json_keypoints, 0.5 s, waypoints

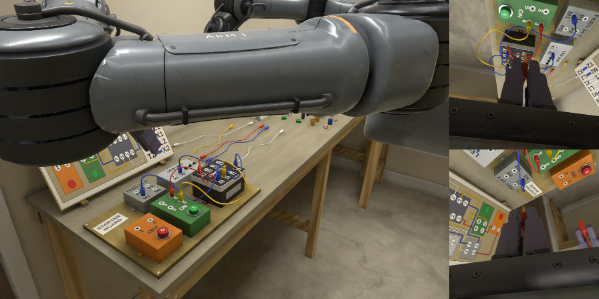R 520 82 1088, 22 44 -87, -90 44 0, 10. L 474 240 1069, -1 -51 -86, 100 0 -1, 10. Base. Camera -19 642 1353, 54 -72 -43, -80 -60 0
{"right": {"points": [494.2, 29.1, 1191.9, 534.1, 75.7, 1087.6, 506.8, 89.2, 1087.7]}, "left": {"points": [474.4, 301.1, 1173.0, 488.7, 240.5, 1069.3, 458.3, 240.4, 1069.6]}, "base": [0.0, 0.0, 0.000]}

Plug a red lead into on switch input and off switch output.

{"right": {"points": [458.1, 131.1, 1109.1, 511.1, 161.1, 1005.3, 498.5, 176.6, 1005.3]}, "left": {"points": [483.8, 324.6, 1108.1, 492.2, 263.5, 1004.6, 472.2, 263.5, 1005.0]}, "base": [0.1, 0.1, 0.000]}
